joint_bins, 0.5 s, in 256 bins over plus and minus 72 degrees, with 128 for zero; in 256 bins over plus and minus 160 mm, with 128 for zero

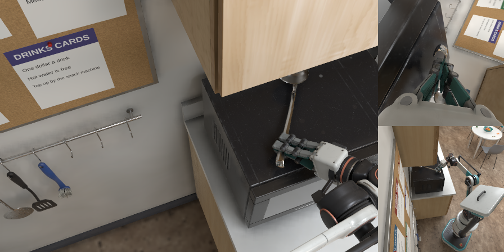R joints 35 26 101 66 109 -11, 632 -159 1225, 24 89 -39, 5 38 92, 3. Torso joints 15. Camera 155 -190 2113, 42 26 -87, 43 -90 -6

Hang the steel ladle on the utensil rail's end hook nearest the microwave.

128 127 127 129 128 129 0 128
